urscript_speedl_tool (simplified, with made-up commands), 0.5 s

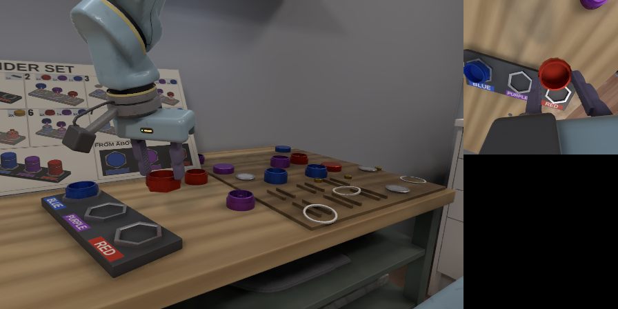R -122 116 434, 8 96 27, 96 0 -28, 44. Base. Camera 206, 1 21 98, 100 -2 0

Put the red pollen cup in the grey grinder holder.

speedl(in_tool([-0.132, 0.001, -0.004, -0.07, -0.01, 0.23]), a=5)
rq_move(132)
set_base([0.000, 0.000, 0.000])
